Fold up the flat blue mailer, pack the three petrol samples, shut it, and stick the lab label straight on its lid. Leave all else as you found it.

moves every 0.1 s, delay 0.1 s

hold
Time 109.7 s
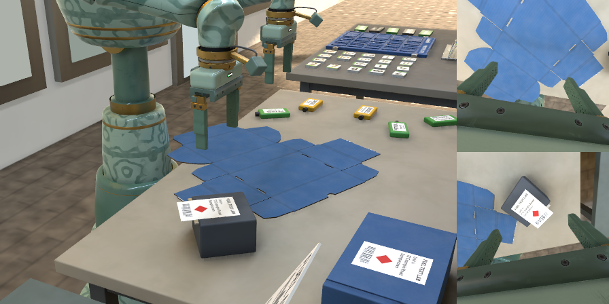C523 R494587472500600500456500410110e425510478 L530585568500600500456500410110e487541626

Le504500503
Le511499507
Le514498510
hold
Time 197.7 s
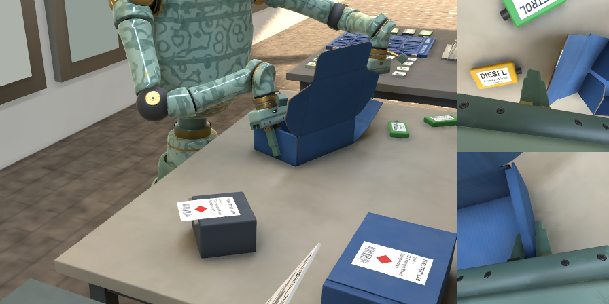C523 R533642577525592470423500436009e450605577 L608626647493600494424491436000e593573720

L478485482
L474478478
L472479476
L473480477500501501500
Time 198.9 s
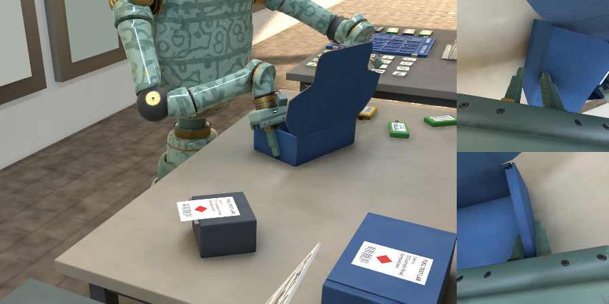C523 R533642577525592470423500436009e450605577 L579621622477595480427469439029e592582704

L486514488496500503516
L492519489497500494500
L498522491498499485491e489517494
L504522495499498479500
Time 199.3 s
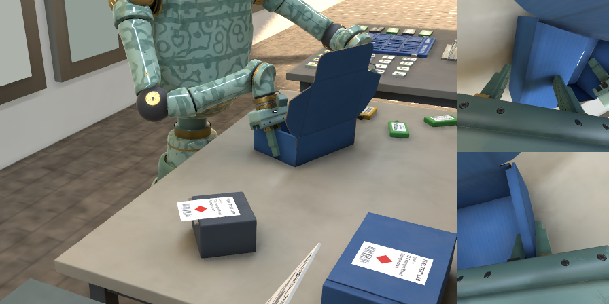C523 R533642577525592470423500436009e450605577 L574627617474593473428462441070e588588704

L509520498500497477475
L511516499500496477500
L510513500500496478476
L510506501498497482500
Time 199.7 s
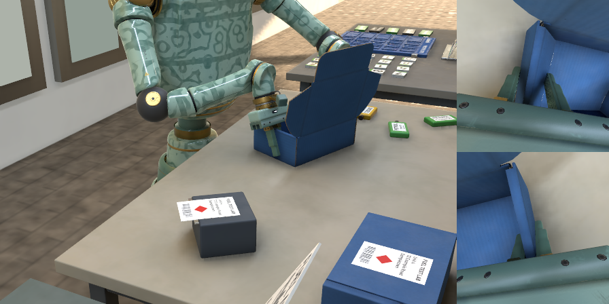C523 R533642577525592470423500436009e450605577 L577636615506596472423487438040e584593702

L509501501496498487490
L509500501498499492490
L508499502500499496490
L506499502501499497490
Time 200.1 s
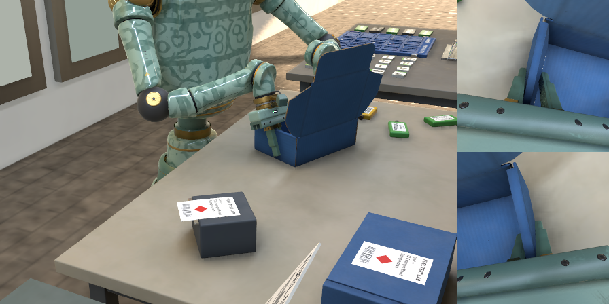C523 R533642577524592469422500437009e451605577 L579636615524592468423497436022e582595703

L505499501501499497490
L505504501501499498490
L504509501
L503516502
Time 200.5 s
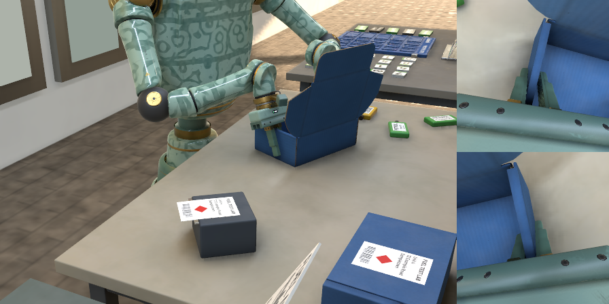C523 R533642577524592469422499437009e451605577 L580636615524591467423497436017e582595704

L503522502
L503529502
L503532502
L503528503
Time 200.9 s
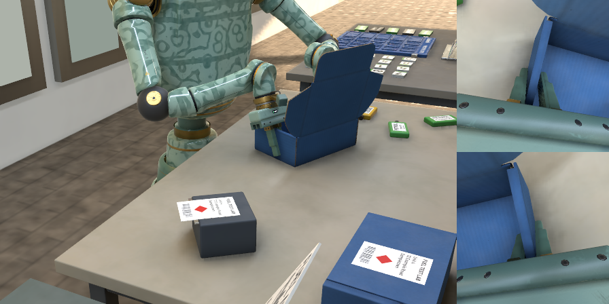C523 R533642577524592469422500437009e451605577 L580638615526590466424497436019e581596704

L502520502503500500500
L502518502
hold
L502516502
L502508502
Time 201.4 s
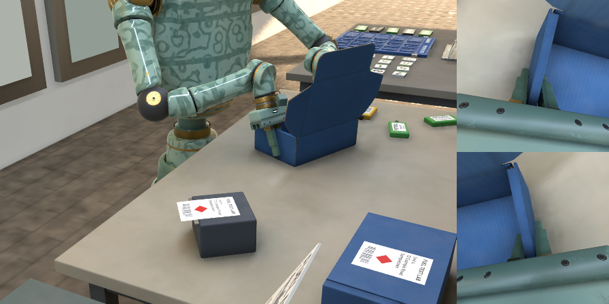C523 R533642577524592469422500437009e451605577 L580641615526591467423498436015e581597704

L502500502
L502497502
L502496501502500499490
L502495500500500499494
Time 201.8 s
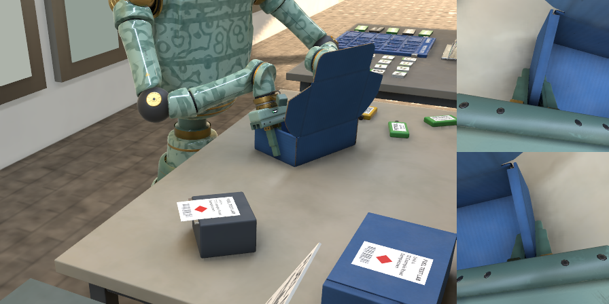C523 R533642578525592469422500437009e451606577 L580641616526591468424499435013e581597704

hold
L501500499
L501504499
L500512499
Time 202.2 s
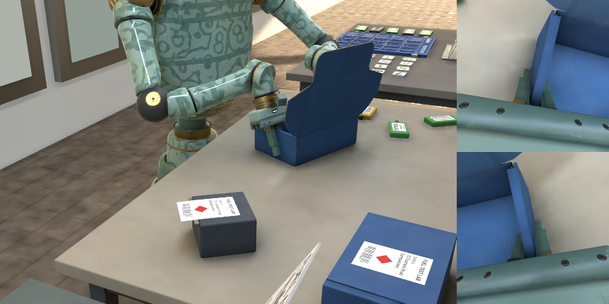C523 R533642577525592469422500437009e450606577 L580640616526591469423500436009e581596704

L500517500
L500518501
L500517501501499501505
hold
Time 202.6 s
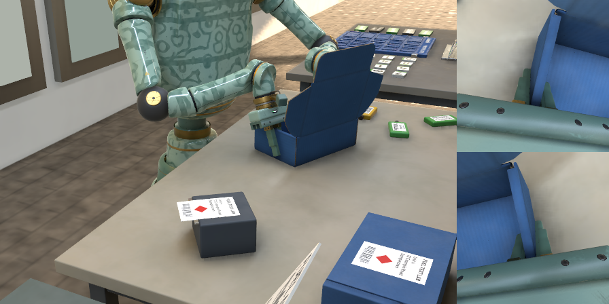C523 R533642577524592469422500437009e451605577 L580641616526591468423500436010e581597704

hold
hold
hold
R501501499500500500500 L501501499500500500500
hold
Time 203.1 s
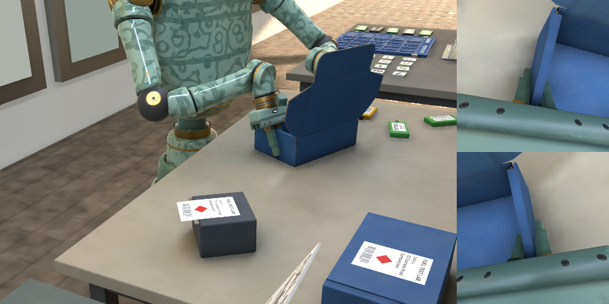C523 R533642577524592469422500437009e451605577 L580642616525592469423500436010e581597703

hold
hold
hold
R500500500500500500500 L500500500500500500500
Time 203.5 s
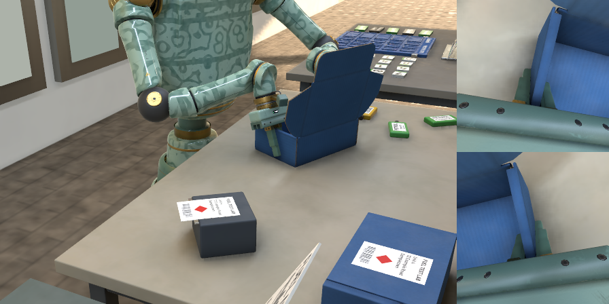C523 R533642577524592469422500438009e451606577 L580642615525592469423500437009e581597703

hold
hold
hold
R500500500500500500516 L500500500500500500516
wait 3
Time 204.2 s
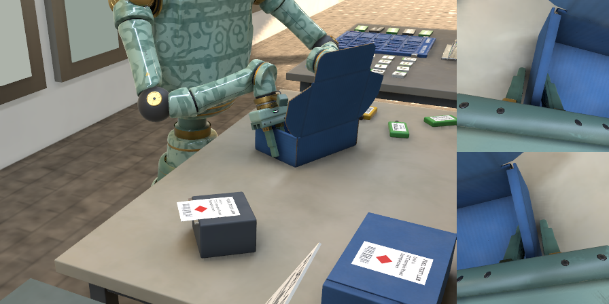C523 R533642577524592469422500438025e451605577 L581641615525592470423500437025e581597703

R500498501 L500499500
R499482501499498499500 L500483501499498499500
R498462501 L500464501
R497454500500499500500 L498454501500496501500
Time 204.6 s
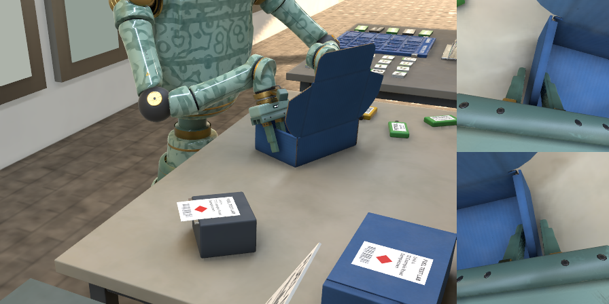C523 R533636577525592469423500436025e451605577 L581636616526592469424500435025e582596703

R495454497501500501497e513489492 L496453502503492504515
R487461491504500504500e506474472 L493464504507484510500
R478469485508500508491e495456453 L488477505510475516540e517472472
R468476479512501511500e483447448 L483486506513467520540
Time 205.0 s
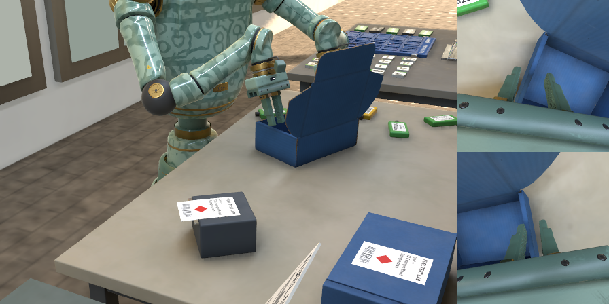C523 R529618575522594473423500436014e455599571 L578619617520596479437496422055e587589696

R462480475515501513487e474452458 L482491507515464522520
R459481474516501513500e471461470 L488495505510475515500
R461481475515501512500e473467478 L495498502504490506500
R475488485510501508500e483479488
